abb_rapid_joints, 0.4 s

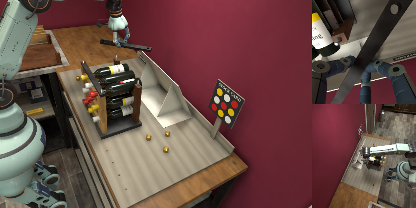R joints -17 23 74 -5 69 -24, 565 154 330, 17 0 -99, 73 67 13, 11, tips 0 -25 146, 6 6 142, -4 7 143. Torso joints 311. Base. Camera 121 -854 868, 44 62 -65, 86 -50 11
MoveAbsJ [-16.9,23.3,73.7,-4.6,68.8,-24.0], vmax, fine, tool0;
g_MoveTo 11.5;
Set_thumb [0.0,-24.6,145.9];
Set_index [5.8,6.4,142.0];
Set_middle [-4.1,6.7,142.9];
Set_torso [311.1];
Set_base [0.0,0.0,0.0];

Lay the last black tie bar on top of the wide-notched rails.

MoveAbsJ [-10.0,22.4,73.3,-3.0,76.1,-6.0], vmax, fine, tool0;
g_MoveTo 23.1;
Set_thumb [0.0,8.1,126.4];
Set_index [-20.2,-12.5,115.9];
Set_middle [24.0,-13.9,114.1];
Set_base [0.0,-0.2,0.0];
